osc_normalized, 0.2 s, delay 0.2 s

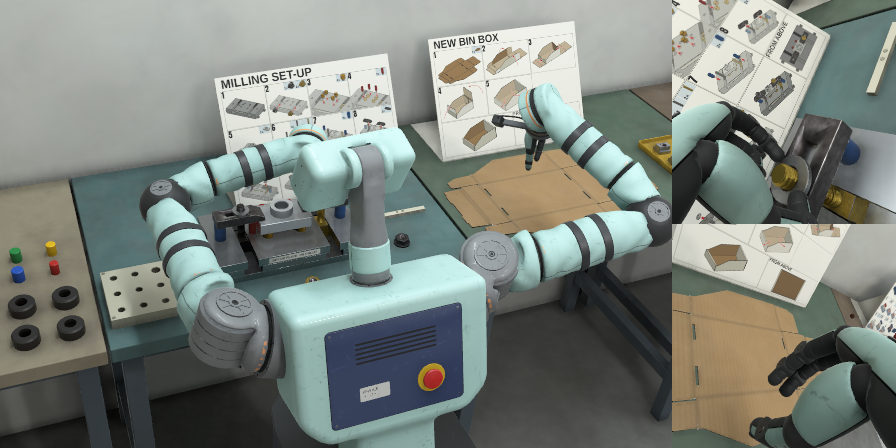R 417 -496 203, 0 0 -100, 69 -72 0, 28, tips 13 19 105, 20 59 105, 6 60 105. L 548 -84 111, -1 -3 -100, -86 50 -1, 18, tips 14 -17 91, 14 -59 92, 5 -37 53. Base. Camera -815 448 1135, 74 -31 -60, -35 -93 4

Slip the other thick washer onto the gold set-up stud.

[0.000, 0.000, 0.000, 0.000, 0.000, 0.000, 0.30, 0.000, 0.000, 0.000, 0.000, 0.000, 0.000, 0.000, 0.000, 0.000, 0.000, 0.000, 0.000, 0.000, 0.000, 0.000, 0.52, 0.000, 0.025, 0.006, -0.006, -0.031, 0.012, 0.000, 0.000, 0.000, 0.000, 0.000, 0.000]
